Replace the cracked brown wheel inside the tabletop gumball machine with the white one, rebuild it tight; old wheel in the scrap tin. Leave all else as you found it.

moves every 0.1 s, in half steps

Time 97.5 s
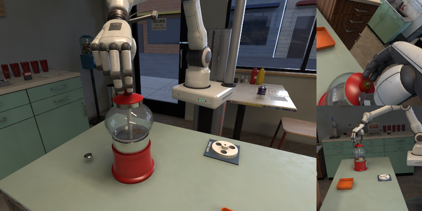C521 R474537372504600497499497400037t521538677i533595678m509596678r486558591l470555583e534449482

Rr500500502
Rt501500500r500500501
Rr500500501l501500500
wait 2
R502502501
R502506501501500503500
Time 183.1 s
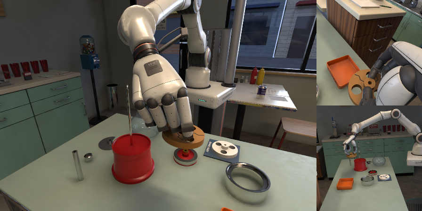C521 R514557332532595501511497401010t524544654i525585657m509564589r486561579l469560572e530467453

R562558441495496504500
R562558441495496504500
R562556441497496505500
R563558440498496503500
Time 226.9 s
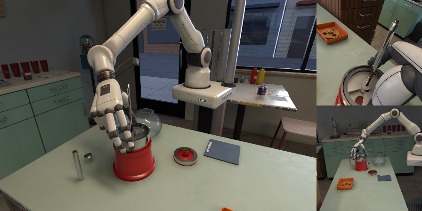C521 R473579374535594500499500400137t521484675i534643679m509649678r486557593l469556583e512467467

hold
Rl501499502
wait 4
R497488501499502502500t500512502i500498500m500495500
R494470499t500517502i500492500m500489500
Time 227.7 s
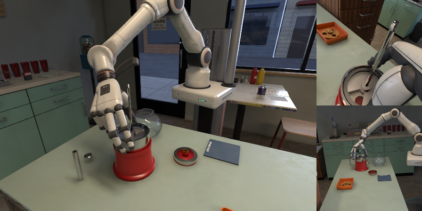C521 R473578373535594499499500400137t521487676i533641679m509648678r486557593l470555585e512466468

R480460495501502505500t500516501i500494499m500489500
R459462487500504512500t500498500i500497498m500489500
R444470481501506514500i500494498m500489499
R438478480500508516500i500490499m500489499
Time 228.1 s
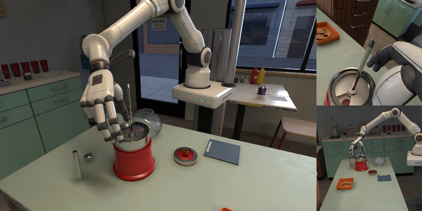C521 R465571370528596499496500400119t522493677i533633678m509632678r486557593l470555585e512466468

R439484481500508516500i500489500m500488500
R439484481500508516500i500488500m500488500
R438484480499508518500i500487500m500488500
R438484480499508518500i500488500m500488500
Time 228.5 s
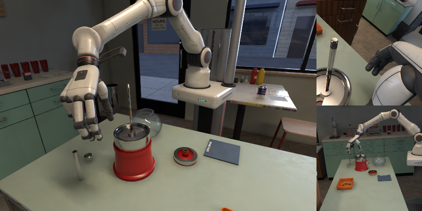C521 R450568365517599498490499401104t521492677i533616678m508617678r486557593l470555585e510469466

R438488480499508518500i500488500m500488500
R439494481499508518500i500488500m500488500
R441508482499508518500i500488500m500488500
R452528483498506515500i500489500m500489500
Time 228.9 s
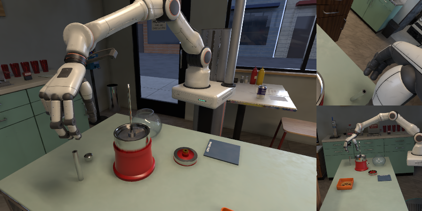C521 R436567361505600497484498401088t521492677i533601678m508601678r486557593l470555585e507474463

R467544490498504511500t500506501i500501500m501500500l500500499
R484546495t500516502i500498499m500498499r500501497l500501497
R496532500t500504500i500496500m500497500r500501500l501500500
Rt500504499i500496500r500500501l500500501
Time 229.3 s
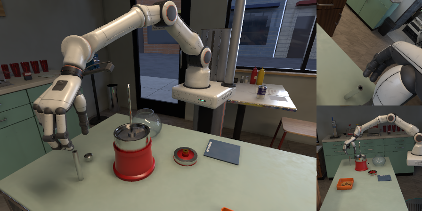C521 R431576359501600496483497402074t521502678i533597677m509597677r486557592l470556583e504479461

R501500503t500505499i500497501r500500502
Rt500509499
Rt500511500
R502498501t500513500
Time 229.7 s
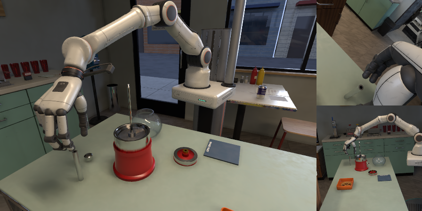C521 R431577359500600496483496402064t521509677i533593678m509593678r486557594l469556585e504479461

Rt500515500
Rt500515500
Rt500515500
Rt500514500
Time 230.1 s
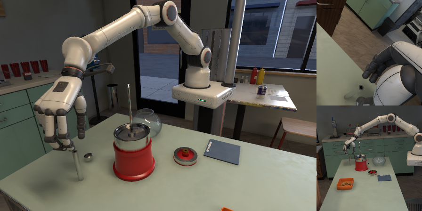C521 R431577359500600496483496402043t522529677i533593678m509593678r486557594l469556585e504479461

Rt500505499i500498499m500498499
Rt501512497i500494498m500493498r500501497l501500497
R502502501t500504500i500501500m500500501r500500501l501500500
R500516500t500505500i500499500m501500500r499500500l501500500
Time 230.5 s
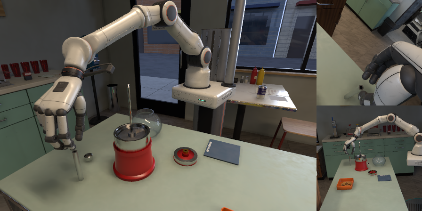C521 R431577359500600496483496402027t522541675i533589677m509589677r486557592l470556583e504479461

R500530500t499496501i500504501m500504501r500500501l500500501
R500538500t499499500l500500501
R502536501r500500501
R502530501
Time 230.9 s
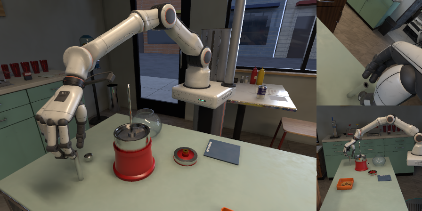C521 R431585358500600496483496402033t521539676i533593678m509593678r486557594l470556585e503482459

R502520501t500503500i500496500m500496500
R501512503t500504500i500495500m500495500
R501504503i500495500m500495500
Rt500503500i500495500m500495500
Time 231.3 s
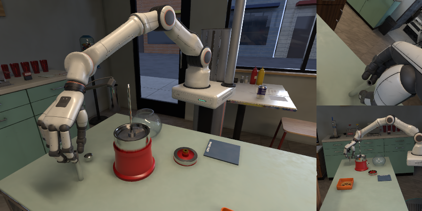C521 R431588358500600496483496402024t521543676i533588678m509588678r486557594l470556585e502483459

Rt500503501i500495500m500495500
Ri500494500m500495500
Rt500504500i500494500m500495500
Rt500506500i500494500m500495500
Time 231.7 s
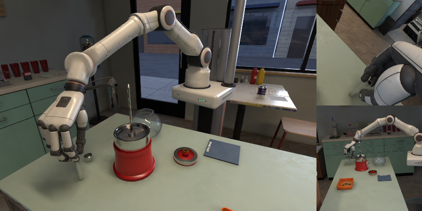C521 R431588358500600496483496402015t522546677i533581678m509582678r486557594l470556585e502483459

Rt500506500i500494500m500495500
Rt500505500i500494500m500495500
Rt500502499i500498499m500499499
Rt500506498i499497499m500498499r500500499l500500499
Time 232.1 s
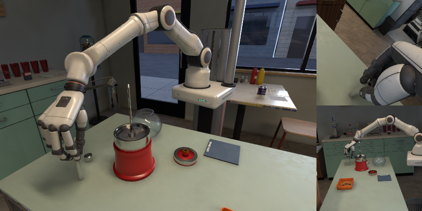C521 R431588358500600496483496402006t521550677i534576679m509578678r486557594l470556585e502483459

Rt501511497i499496498m500497498r500500496l501500496
Rt501513497i499494498m500495498
Rr500500496l501501496
Rt501512496i498493497m500494497r500500496l501501496
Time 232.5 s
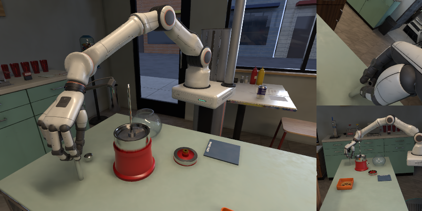C521 R431588358500600496483496402004t521552677i534577678m509578678r486557590l470556581e502483459

Rr500500496
R502494501r500501496l500501497
R502480501r500501496l500501497
R502464501
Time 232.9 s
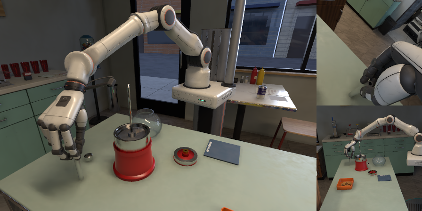C521 R431587358500600496483496402004t521552677i534576678m509578678r486558585l470558576e502483459

R502444504i499494498r500501496l500501497
R509426505
R515406506502498501500
R524400510r499502498l500501498
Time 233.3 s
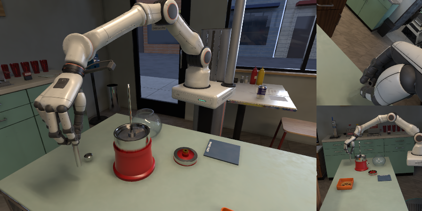C521 R433572359500600496483496402004t521552676i534576678m509578678r486558581l469559574e506476462

R532400512500496500500
R541402517500496500500
R551406520501494498500
R555410521501494498500
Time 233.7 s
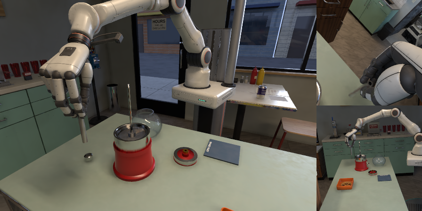C521 R441550362499600496486495401004t521552676i534576678m509578678r486560580l469559572e514464468

R559412523501494498500
R561412522501492498500
R561414522501492498500
R559414523501492498500
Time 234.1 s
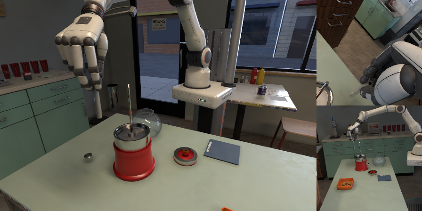C521 R454531366499600495491495401004t521552676i534576678m509578678r486560580l469559572e525454476

R559414523501494498500t502511497m499494497r500501499
R560412524501494498500
R560414521501492498500
R553424520501492498500
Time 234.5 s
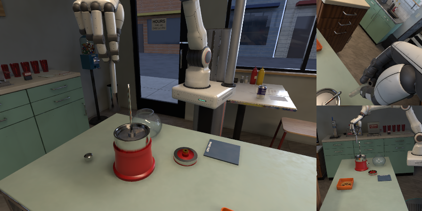C521 R466513371499600495496495400004t522552677i534576678m509578677r486561579l469560572e534448484

R545442517504494498500
R536464514
R523496509501498498500
R510516506
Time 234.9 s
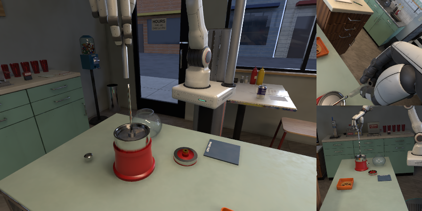C521 R474505374500600496498496400004t522552677i534576678m509578677r486561579l469560572e538446487

R502514504
R501502503
hold
hold
R500500504501498498500
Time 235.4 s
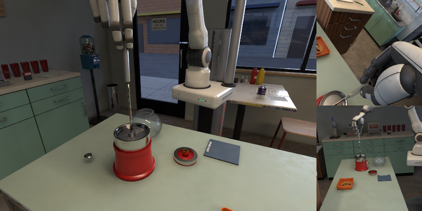C521 R474507374500600496499496400004t522552677i534576678m509578677r486561579l469560572e538446487

R500504504
R501504503501500498500
hold
hold
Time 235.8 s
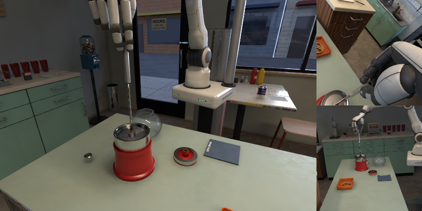C521 R474508374502600497499497400004t522552677i534576678m509578677r486561579l469560572e538446487

hold
R500500504
R500506504
R501508503
R501508503
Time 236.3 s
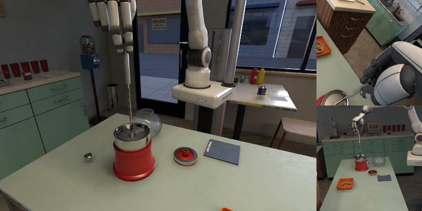C521 R474509374501600497499497400004t522552677i534576678m509578677r486561579l469560572e538446487

R502508504
R502508504
hold
Rt502512497i498493498m500495498
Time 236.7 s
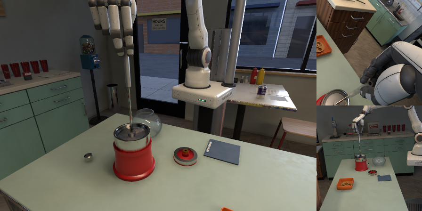C521 R474512374501600497499497400004t522552677i534576678m509578677r486561579l469560572e538446487

R501498503
hold
R501500503
R501514503
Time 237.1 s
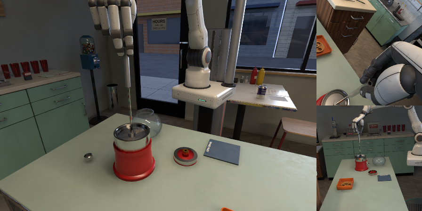C521 R474512374501600497499497400004t522552677i534576679m509578678r486561579l469560572e538446487

R501532503
R501548503
R500570504
R501578503
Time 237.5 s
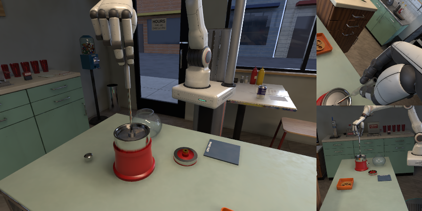C521 R474518374501600496499496400003t523552677i534576678m509578677r486561579l469560572e537447486

R501576503
R502576504
R501566503
R500562504
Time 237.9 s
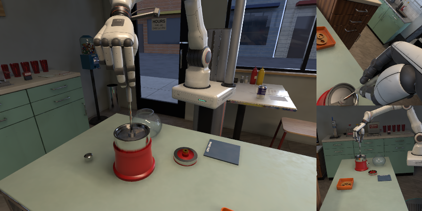C521 R474536374502600497499497400004t523552677i534576678m509578678r486561579l469560572e536448485

R500562504
R501554503
R501544503t499511496
R501532503
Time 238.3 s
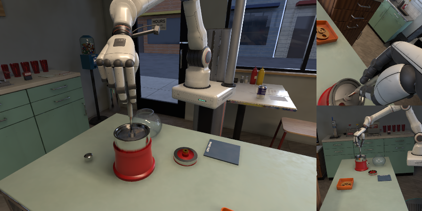C521 R474548374502600497499497400003t523552677i534576678m509578678r486561579l469560572e533449482

R501520503
R501508503
hold
R501498503
hold
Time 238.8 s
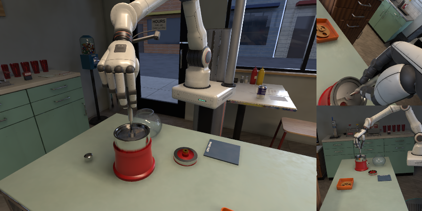C521 R474552374501600497499497400004t523552677i534576678m509578678r486561579l469560572e533449481

R501500503
R501510503
R501522503
R501528503
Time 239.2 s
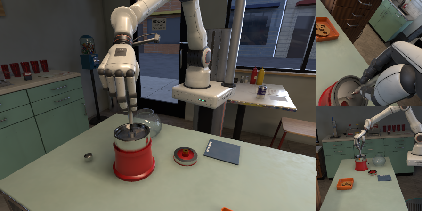C521 R474554374501600497499497400004t523552677i534576678m509578678r486561579l469560572e532450481

R501528503
R501524503
R501522503
R501512503
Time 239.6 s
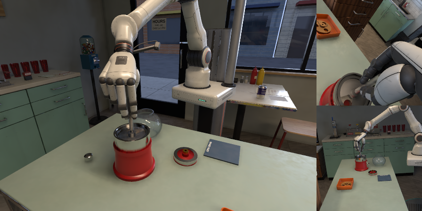C521 R475561374502600497499497400004t523552677i534576678m509578678r486561579l469560572e531451479

hold
hold
Rt499509497i499495498m500496498
R501498503t500503499i499498499m500499499
